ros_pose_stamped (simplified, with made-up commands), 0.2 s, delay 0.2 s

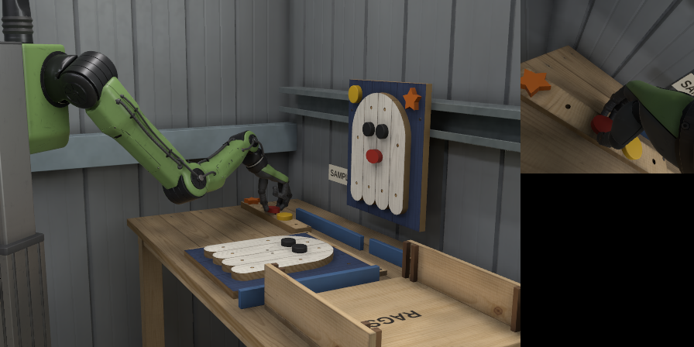R 614 -399 41, 0 0 -100, 75 -66 0, 28, tips 14 24 124, 24 66 126, 6 67 125, -10 40 59. Base. Camera -1072 -1038 486, 91 37 -19, 37 -93 0
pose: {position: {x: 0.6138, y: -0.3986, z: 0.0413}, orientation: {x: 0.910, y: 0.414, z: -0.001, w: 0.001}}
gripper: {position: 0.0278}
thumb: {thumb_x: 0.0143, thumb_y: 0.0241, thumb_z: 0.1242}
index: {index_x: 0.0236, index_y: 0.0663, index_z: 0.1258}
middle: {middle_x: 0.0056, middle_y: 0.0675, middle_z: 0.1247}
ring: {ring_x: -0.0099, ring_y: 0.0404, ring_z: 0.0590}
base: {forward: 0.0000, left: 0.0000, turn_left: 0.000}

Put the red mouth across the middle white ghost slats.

pose: {position: {x: 0.6138, y: -0.3989, z: 0.0804}, orientation: {x: 0.915, y: 0.403, z: 0.000, w: 0.001}}
gripper: {position: 0.0131}
thumb: {thumb_x: 0.0169, thumb_y: 0.0431, thumb_z: 0.1191}
index: {index_x: 0.0226, index_y: 0.0533, index_z: 0.1218}
middle: {middle_x: 0.0055, middle_y: 0.0592, middle_z: 0.1219}
ring: {ring_x: -0.0099, ring_y: 0.0420, ring_z: 0.0560}
